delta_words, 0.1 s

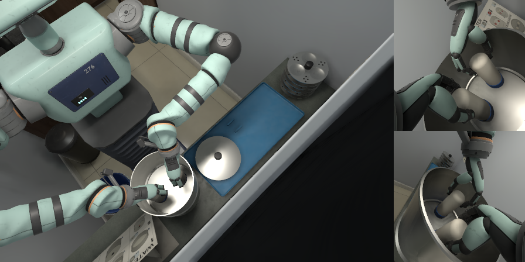R -196 730 71, 0 100 0, 99 0 17, 40, tips 12 13 104, 18 66 105, 3 66 105. L -123 729 129, 0 100 0, -28 0 96, 40, tips 15 -12 105, 18 -65 105, 3 -64 106. Base. Camera 989, -7 93 36, 100 7 0

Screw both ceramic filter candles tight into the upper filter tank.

R right 1 near 1 cw 20 close 15t502516497i499490498m501494499 L down 1 cw 20 close 15t500479496i500514498m501509498 B500500500
